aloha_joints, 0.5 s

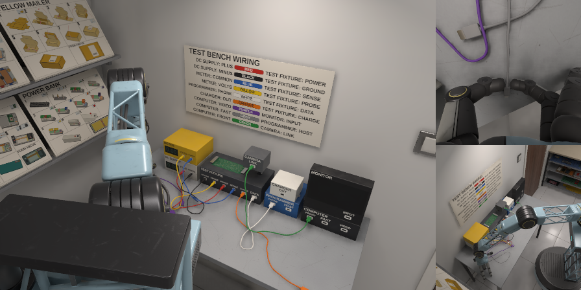R joints -21 77 0 60 4 43 -104, 838 316 4, -2 4 -100, -54 84 5, 8, tips 0 -18 157, 30 121 160, 0 13 160, -30 125 157. Torso joints 678. Base. Camera -403 -237 975, 85 12 -52, 15 -99 2
[-0.369, 1.343, 0.002, 1.052, 0.066, 0.753, -1.824, 0.05, 0.000, -0.018, 0.157, 0.030, 0.121, 0.160, 0.000, 0.013, 0.160, -0.030, 0.125, 0.157, 0.678, 0.000, 0.000, 0.000]

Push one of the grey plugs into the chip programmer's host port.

[-0.368, 1.346, 0.005, 1.049, 0.068, 0.754, -1.826, 0.00, 0.000, -0.012, 0.158, 0.030, 0.124, 0.157, 0.000, 0.007, 0.160, -0.030, 0.125, 0.157, 0.678, 0.000, 0.000, 0.000]
